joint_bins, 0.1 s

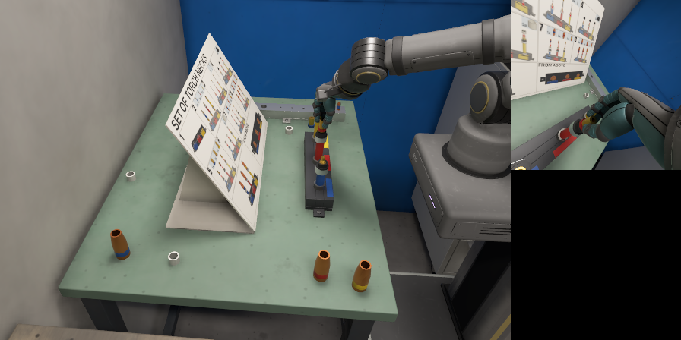R joints 84 -42 85 122 8 49 70, 419 -2 155, 3 -1 -100, 33 -94 2, 12, tips 14 26 104, 21 51 106, 5 51 105. Torso joints 568. Base. Camera 515 742 627, 6 -76 -64, -100 -7 0

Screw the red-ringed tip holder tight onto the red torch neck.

99 149 97 139 120 105 90 67 128 128 128 127 130 128 128 130 128 128 128 128 128
